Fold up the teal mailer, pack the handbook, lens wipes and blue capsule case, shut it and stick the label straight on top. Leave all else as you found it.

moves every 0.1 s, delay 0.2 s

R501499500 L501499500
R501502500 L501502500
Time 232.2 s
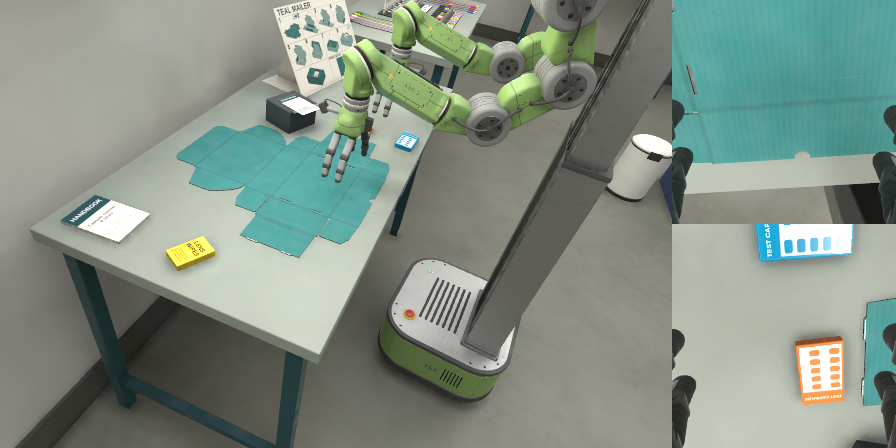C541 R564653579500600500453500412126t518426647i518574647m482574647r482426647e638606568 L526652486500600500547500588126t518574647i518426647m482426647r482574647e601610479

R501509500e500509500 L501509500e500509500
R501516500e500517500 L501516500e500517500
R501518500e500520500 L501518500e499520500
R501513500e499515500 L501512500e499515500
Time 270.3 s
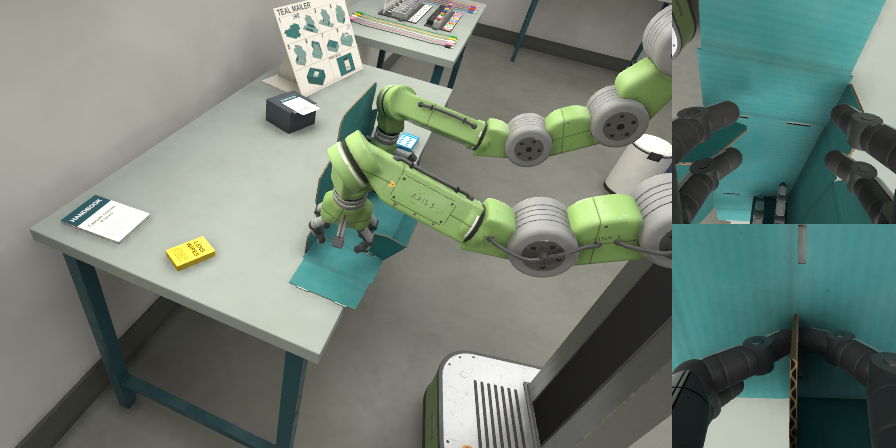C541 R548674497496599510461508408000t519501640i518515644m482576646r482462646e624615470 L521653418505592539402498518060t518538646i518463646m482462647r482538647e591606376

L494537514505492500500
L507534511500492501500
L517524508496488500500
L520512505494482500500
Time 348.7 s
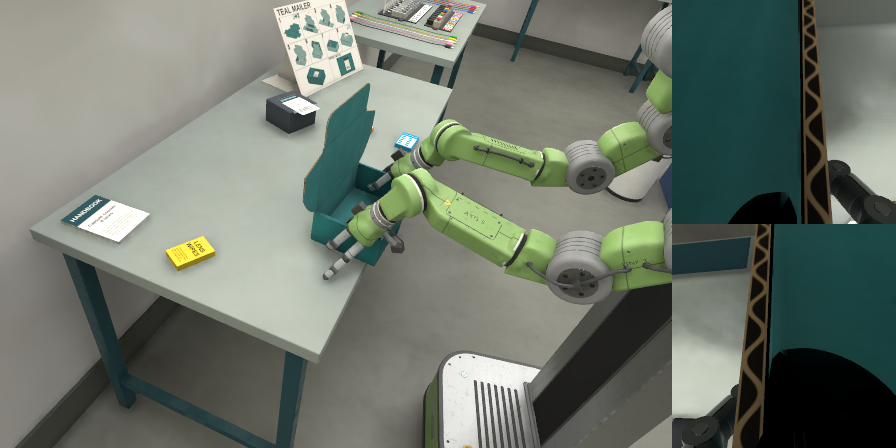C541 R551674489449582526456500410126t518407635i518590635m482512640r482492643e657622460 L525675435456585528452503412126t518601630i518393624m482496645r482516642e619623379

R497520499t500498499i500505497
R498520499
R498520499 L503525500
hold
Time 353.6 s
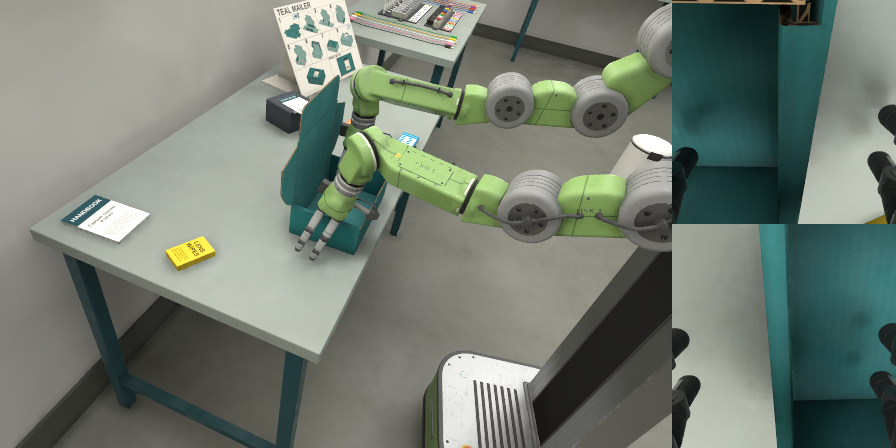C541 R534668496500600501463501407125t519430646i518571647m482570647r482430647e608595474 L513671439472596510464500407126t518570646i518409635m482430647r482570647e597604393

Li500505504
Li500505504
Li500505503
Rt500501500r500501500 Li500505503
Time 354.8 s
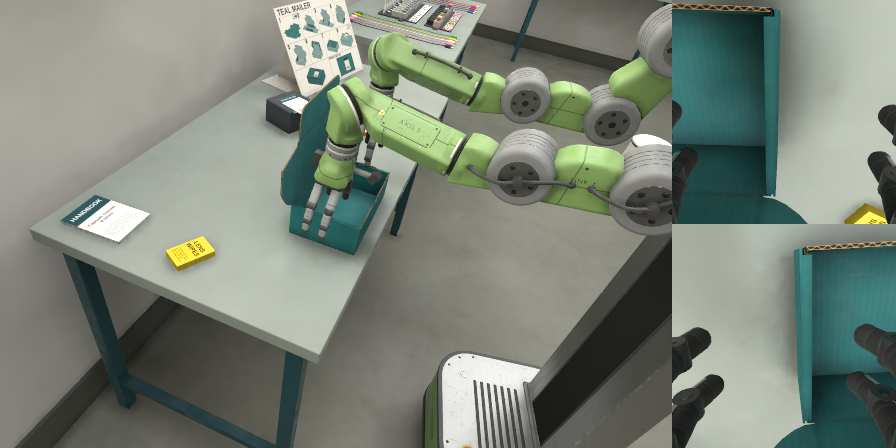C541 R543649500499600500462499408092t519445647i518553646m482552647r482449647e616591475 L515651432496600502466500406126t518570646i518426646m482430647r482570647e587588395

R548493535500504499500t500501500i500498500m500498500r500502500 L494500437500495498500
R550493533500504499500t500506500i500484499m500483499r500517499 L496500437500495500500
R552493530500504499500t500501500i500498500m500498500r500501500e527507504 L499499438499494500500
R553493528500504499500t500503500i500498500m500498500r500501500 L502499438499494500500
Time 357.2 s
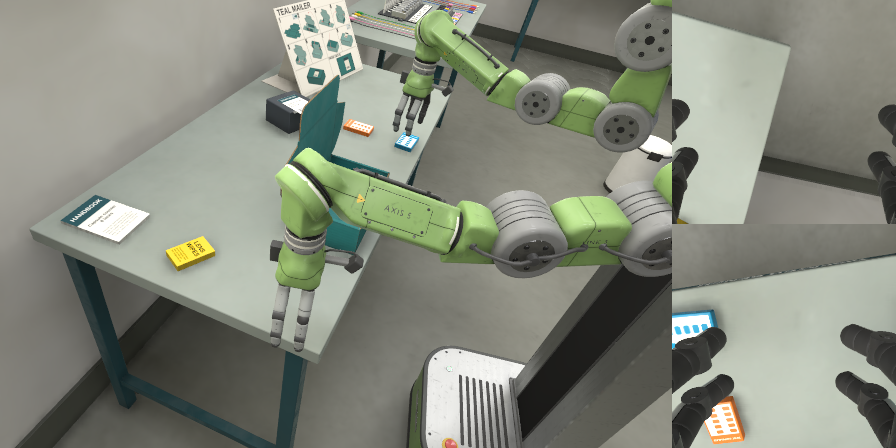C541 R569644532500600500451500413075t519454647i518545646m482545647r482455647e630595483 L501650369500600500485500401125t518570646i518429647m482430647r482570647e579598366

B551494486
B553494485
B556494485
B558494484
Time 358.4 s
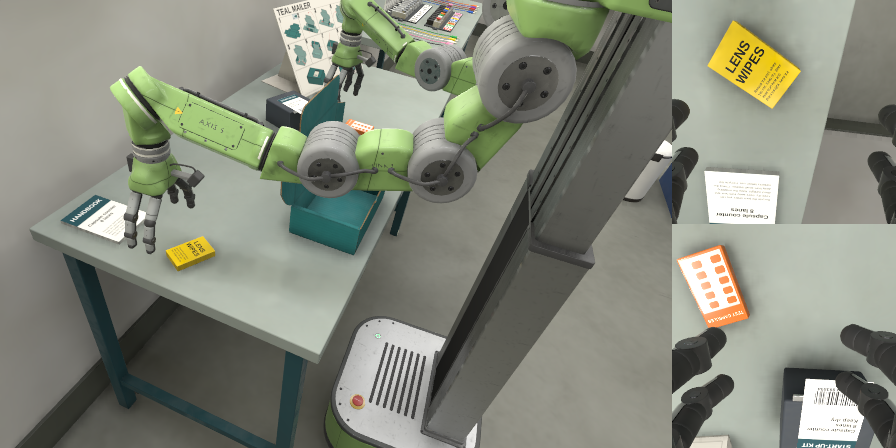C541 R523644567500600500440500420075t519454647i518545646m482545647r482455647e577595510 L433650414500600500472500404125t518570646i518429647m482430647r482570647e512598401

B542496489
B536497490
B531497491
B526497493
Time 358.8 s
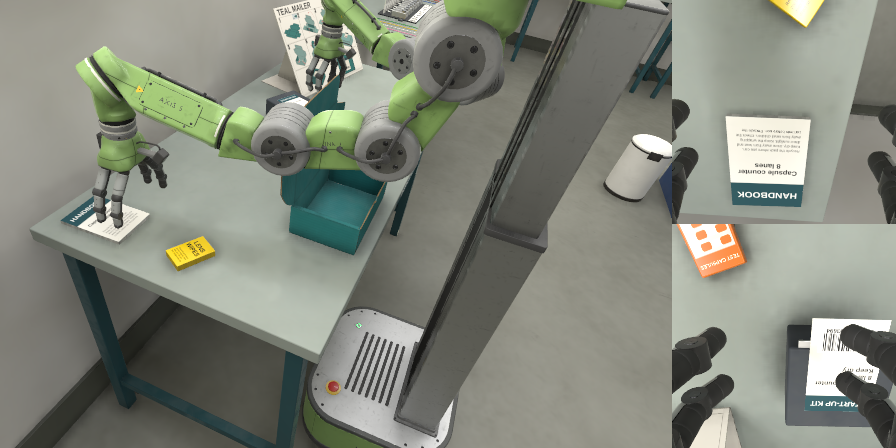C541 R510644578500600500437500422075t519454647i518545646m482545647r482455647e562595520 L415650429500600500469500405125t518570646i518429647m482430647r482570647e493598413

B520498495
B514499496
B507499497
hold
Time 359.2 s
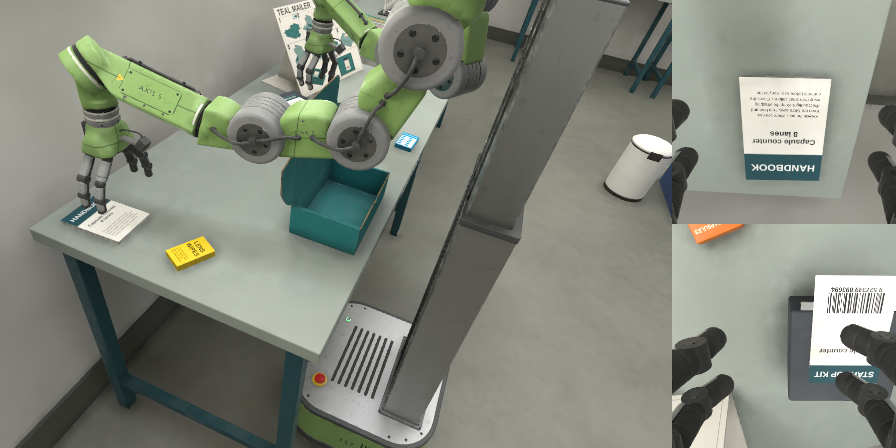C541 R504644584500600500436500424075t519454647i518545646m482545647r482455647e554595525 L406650436500600500467500406125t518570646i518429647m482430647r482570647e482598420

hold
hold
hold
hold
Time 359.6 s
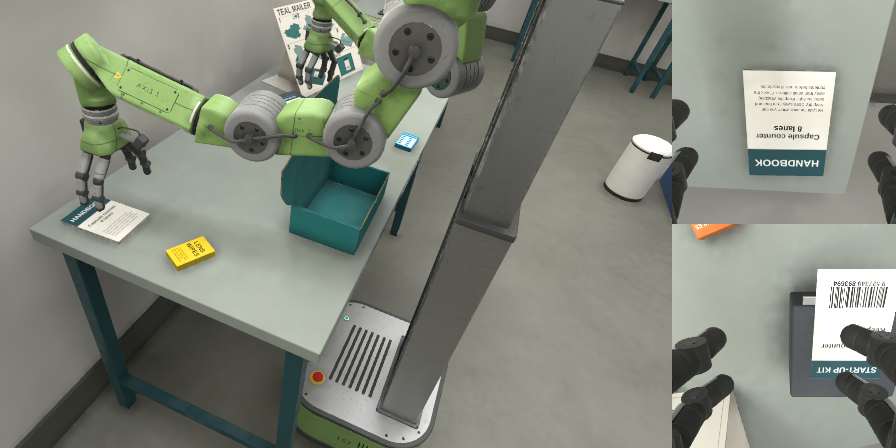C541 R504643584500600500435500424075t519454647i518545646m482545647r482455647e552595526 L406650437500600500467500406125t518570646i518429647m482430647r482570647e480598421

hold
hold
hold
hold
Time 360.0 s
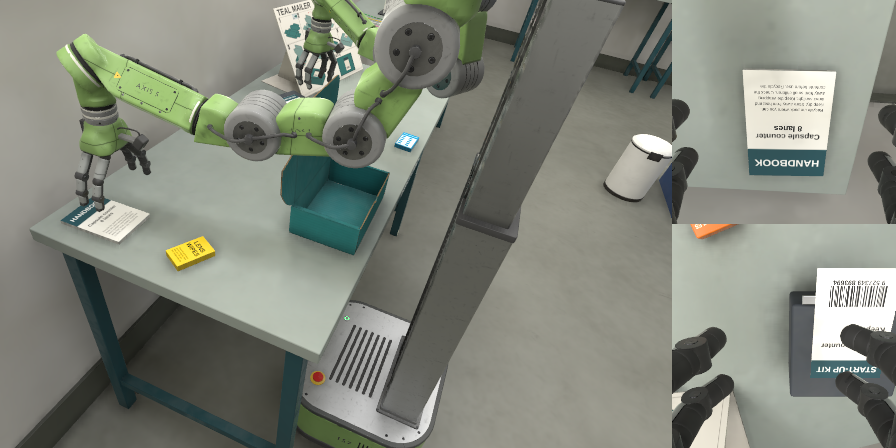C541 R503644585500600500435500424075t519454647i518545646m482545647r482455647e552595526 L405650437500600500467500406125t518570646i518429647m482430647r482570647e480598421

L485519502
L470540505
L471549505
L481546503
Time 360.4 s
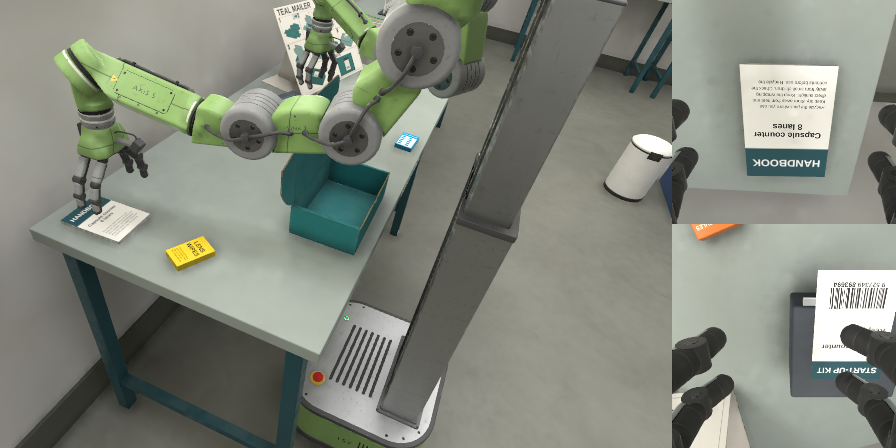C541 R504643584500600500435500424075t519454647i518545646m482545647r482455647e552595526 L402655438501600500467500406125t518570646i518429647m482430647r482570647e478598422

L493536501
L500524499
L502512499
hold
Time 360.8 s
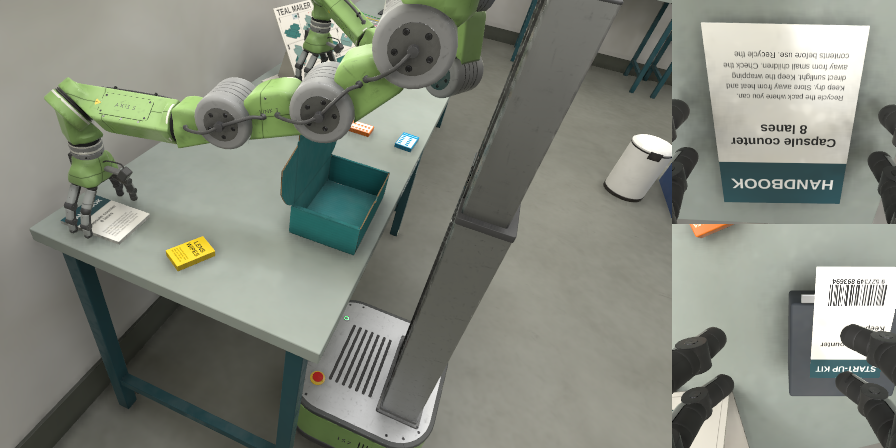C541 R503644585500600500435500424075t519454647i518545646m482545647r482455647e552595526 L394673440501600500467500406125t518570646i518429647m482430647r482570647e469595424

hold
hold
Lt500497500i500503500m500503500r500497500
Lt500495500i500505500m500505500r500495500
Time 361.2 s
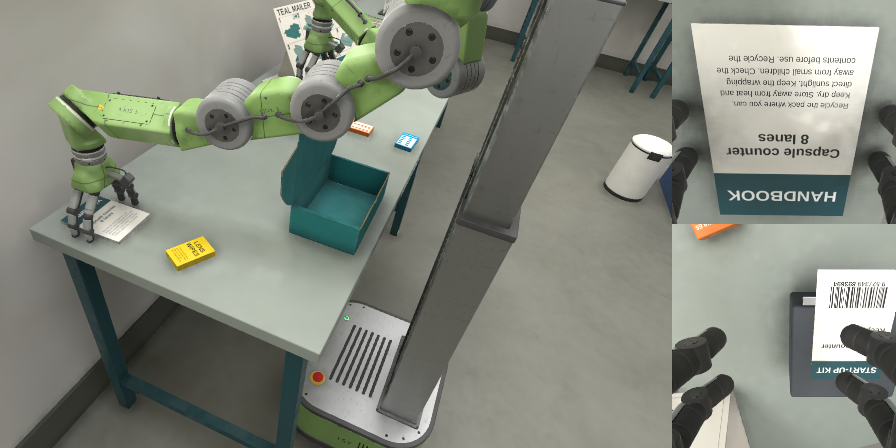C541 R504644584500600500435500424075t519454647i518545646m482545647r482455647e552595526 L394675439500600500467500406125t518570646i518429647m482430647r482570647e468595424

L502499499m500505500r500495500
Lt500497500i500504500m500505500r500495500
Lt500497500i500504500m500505500r500495500
Li500504500m500505500r500495500
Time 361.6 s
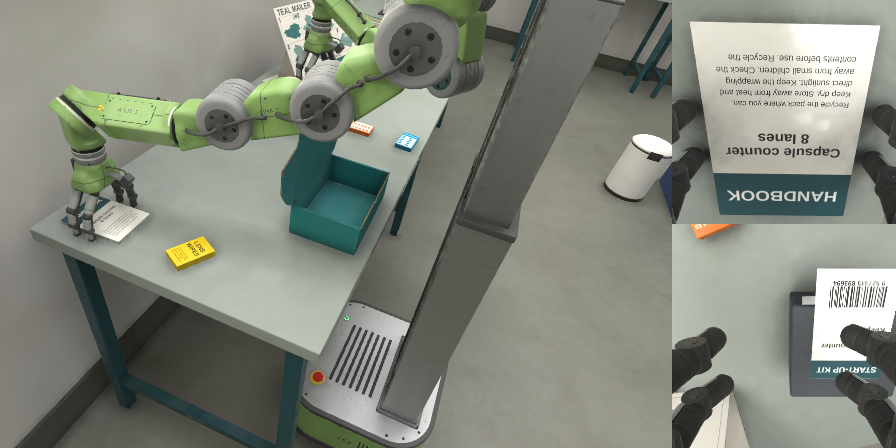C541 R503644584500600500435500424075t519454647i518545646m482545647r482455647e552595526 L394675439500600500467500406115t518565646i518434647m482435647r482565647e468596424

Lt500497500i500504500m500505500r500495500
Lt500497500i500504500m500505500r500495500
Lt500497500i500504500m500499500r500499500
Lt500497500i500504500m500499500r500501500
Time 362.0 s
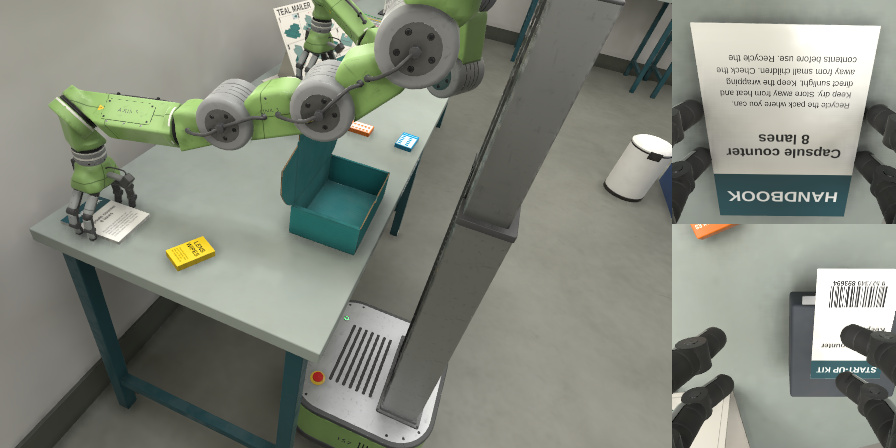C541 R503644584500600500435500424075t519454647i518545646m482545647r482455647e552595526 L394675439500600500467500406106t518562647i518439647m482441647r482559647e468596424

Lt500496500i500499500
Lt500499501i500503501m500504501r500495501
Lt500496501i500510501m500510501r500489501
Lt500492501i500517501m500516501r500484501
Lt500491501i500517501r500484501
Lt500491501i500515501
hold
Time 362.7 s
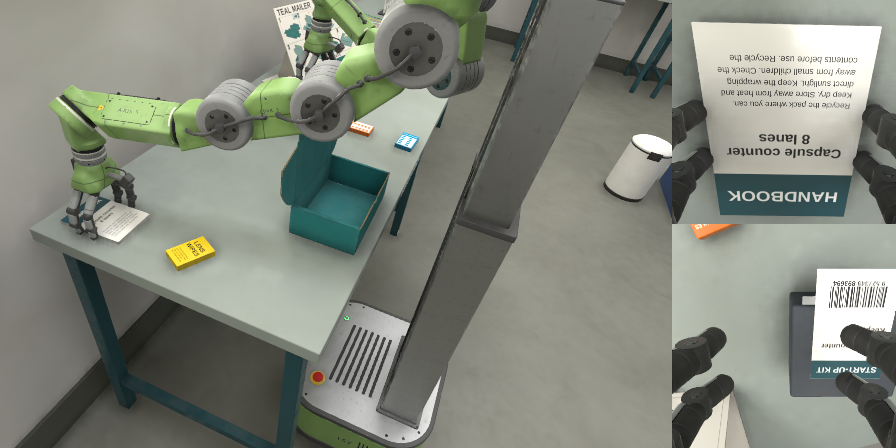C541 R503644584500600500435500424075t519454647i518545646m482545647r482455647e552595526 L394675439500600500467500406100t518559647i518442647m482442647r482558647e468596424

hold
hold
hold
L502498500
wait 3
L501478499
L501458499
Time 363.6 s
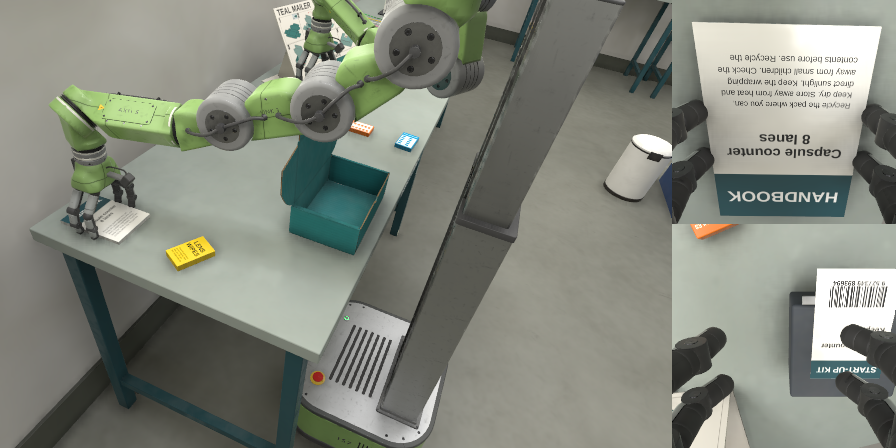C541 R503644584500600500435500424075t519454647i518545646m482545647r482455647e552595526 L394675440500600500467500406100t518559647i518442647m482442647r482558647e469596424

L501445500
L503445496500499500500
L506451480500494500500
L510461460500489499500
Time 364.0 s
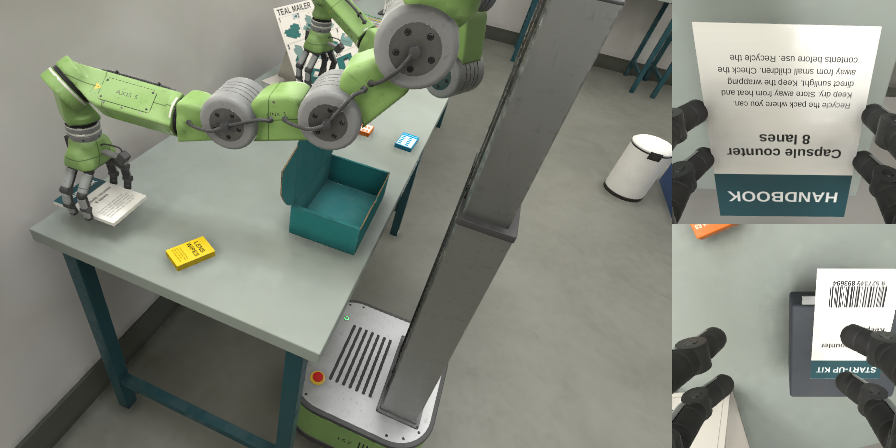C541 R503644584500600500435500424075t519454647i518545646m482545647r482455647e552595526 L394659439500600500467500406100t518559647i518442647m482442647r482558647e471595423

L514469447501485499500
L516473441501483499500
L520476440500482499500
L522476441499482499500
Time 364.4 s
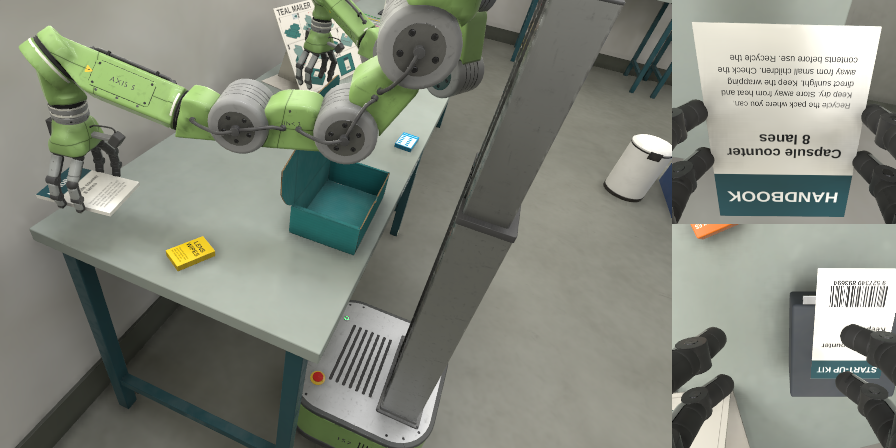C541 R503644585500600500435500424075t519454647i518545646m482545647r482455647e552595526 L398643423499600501483500402100t518559647i518442647m482442647r482558647e474592417

L525475444499482499500
L528475445500481499500
L531475447500481500500
L534475448500481499500
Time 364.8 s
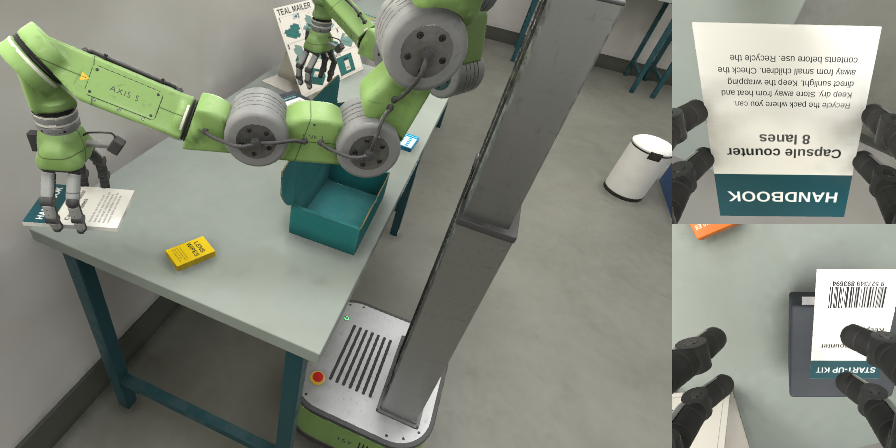C541 R503644584500600500435500424075t519454647i518545646m482545647r482455647e552595526 L407634400499600500508500400100t518559647i518442647m482442647r482558647e482590406

L536474450500480499500
L536475455500481499500
L524484472499488499500
L510493489
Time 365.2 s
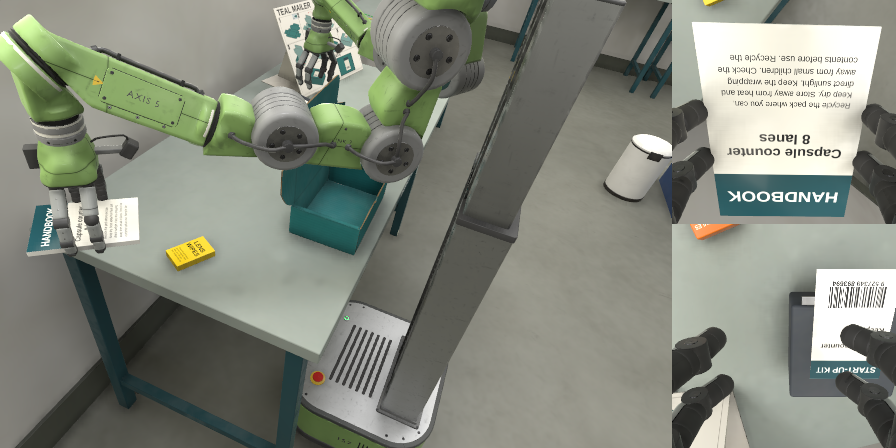C541 R503643584500600500435500424075t519454647i518545646m482545647r482455647e552595526 L421624379499600501536501407100t518559647i518442647m482442647r482558647e491585398

hold
hold
hold
hold
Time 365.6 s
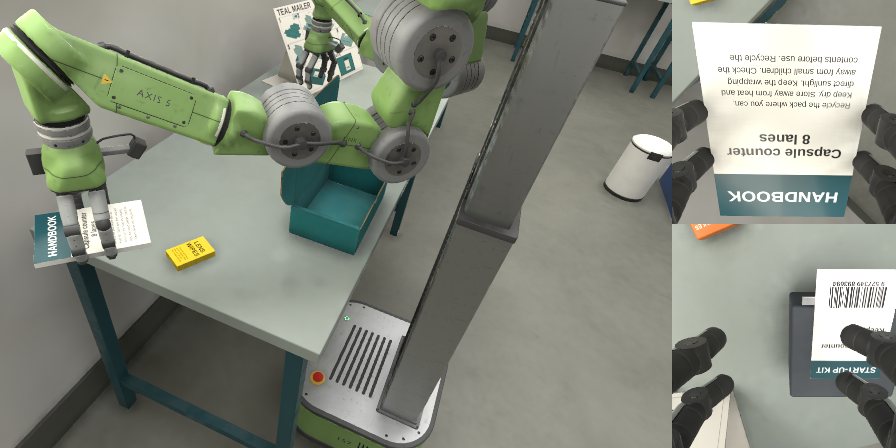C541 R503644584500600500435500424075t519454647i518545646m482545647r482455647e552595526 L425621374500600500542500409100t518559647i518442647m482442647r482558647e495582396

B497500500
B489502500
B476504500
B463507501
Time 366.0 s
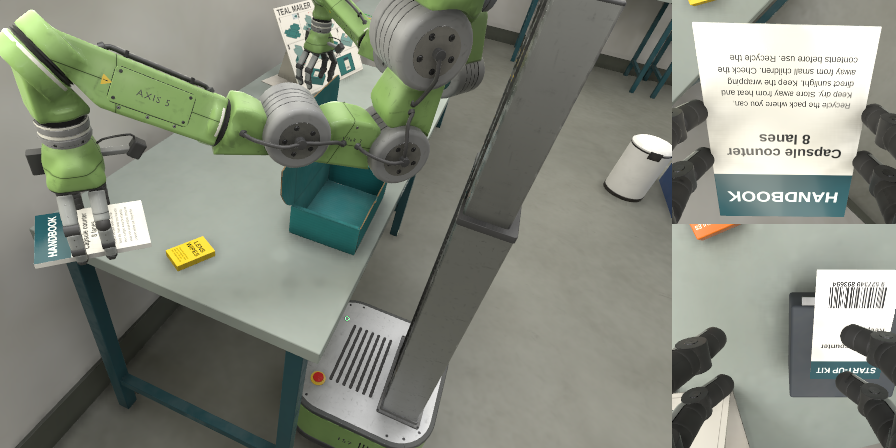C541 R504644584500600500435500424075t519454647i518545646m482545647r482455647e552595526 L425621374500600500542500409100t518559647i518442647m482442647r482558647e495582396

B452508501
L507497496501500501500 B443510501
B437511500
B434512501
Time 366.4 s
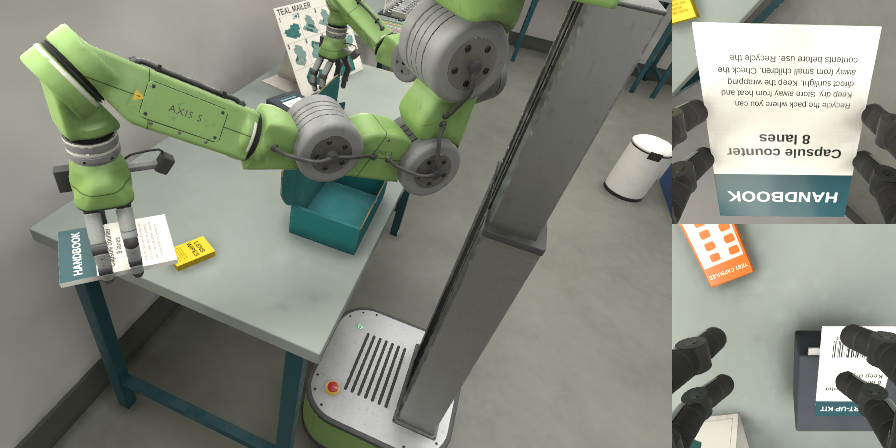C541 R517644575500600500435500424075t519454647i518545646m482545647r482455647e564595518 L439621365500600500542500409100t518559647i518442647m482442647r482558647e507582388

B435511501
B437511501
B442510501
B449509501
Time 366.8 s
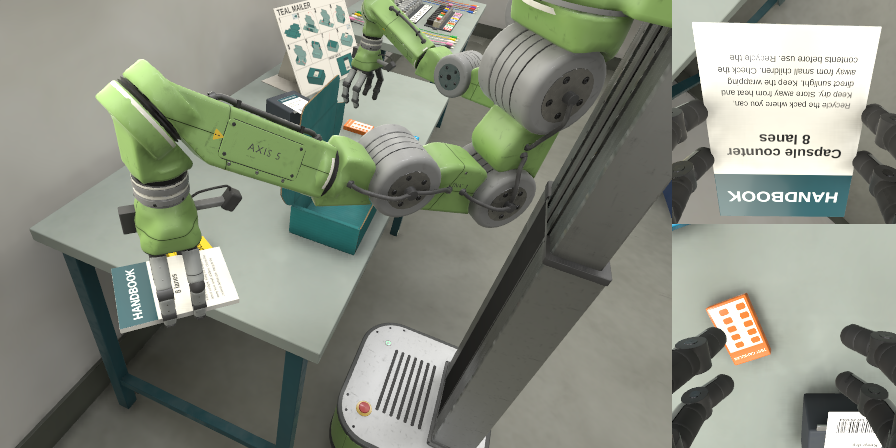C541 R541643560500600500436500424075t519454647i518545646m482545647r482455647e587595504 L464621349500600500542500409100t518559647i518442647m482442647r482558647e530582374

B459507501
B470505500
L498500502 B483503500
hold
